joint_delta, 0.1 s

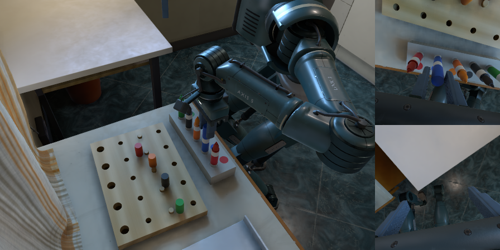R joints 108 51 -90 119 -73 97 -111, 372 -187 223, 0 0 -100, 0 -100 0, 110. L joints 95 90 -90 139 94 -94 71, 279 324 134, -1 0 -100, 36 -93 0, 28. Torso joints 247. Base. Camera 375 849 727, -6 -67 -74, -100 7 1

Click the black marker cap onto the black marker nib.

L524493532487542463498505 B500500500
